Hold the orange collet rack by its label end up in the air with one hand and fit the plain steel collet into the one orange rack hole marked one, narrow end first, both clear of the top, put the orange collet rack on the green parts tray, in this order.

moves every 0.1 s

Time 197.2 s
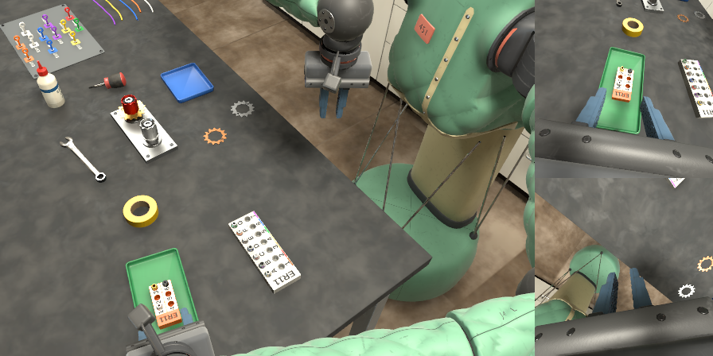C551 R530661421500600500400500502020e462616526 L459683328474564572594500534052e597645318

L502491496
hold
hold
hold
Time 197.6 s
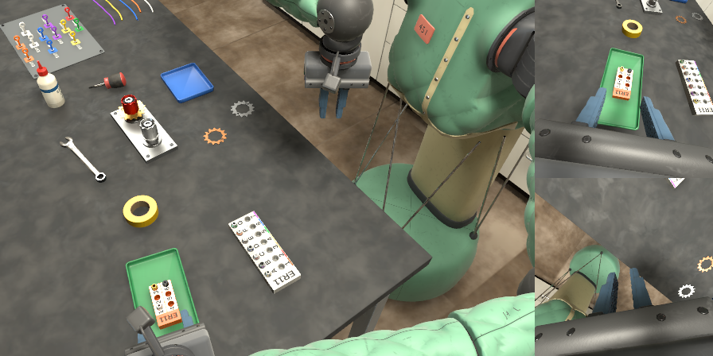C551 R530661421500600500400500502020e462616526 L459681327474564572594500534052e597644318

hold
L501498501
hold
hold
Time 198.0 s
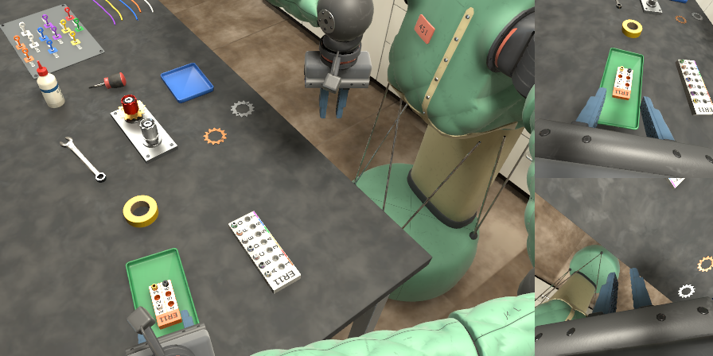C551 R530661421500600500400500502020e462616526 L460681327474564572594500534052e598644318

hold
hold
hold
hold
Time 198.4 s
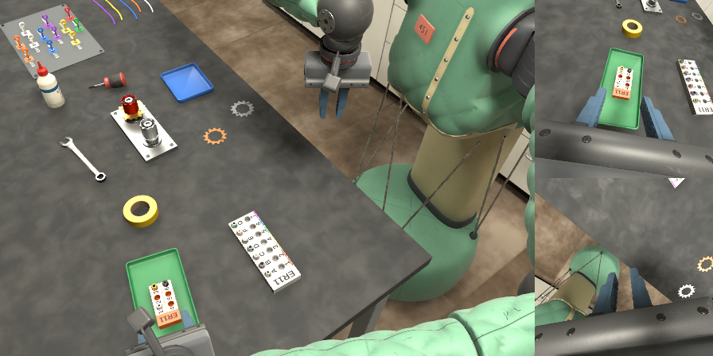C551 R530661421500600500400500502020e462616526 L460681327474564572594500534052e598644318

done
